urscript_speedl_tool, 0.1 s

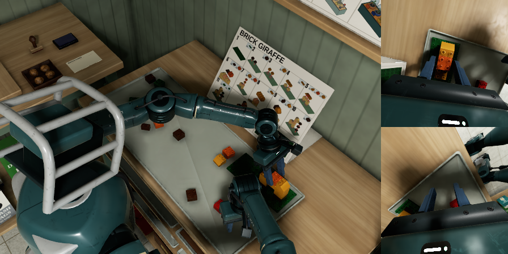R 130 1068 526, 0 100 0, -97 0 -24, 43. L 254 1048 680, 23 94 -25, -74 0 -67, 43. Base. Camera 1140, -1 77 64, 100 1 0

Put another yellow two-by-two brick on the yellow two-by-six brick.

speedl(in_tool([-0.066, 0.022, 0.001, 0.00, 0.00, 0.00]), a=5) # right
rq_move(154) # right
speedl(in_tool([-0.019, 0.001, -0.144, 0.00, 0.00, 0.00]), a=5) # left
rq_move(154) # left
set_base([0.000, 0.000, 0.00])
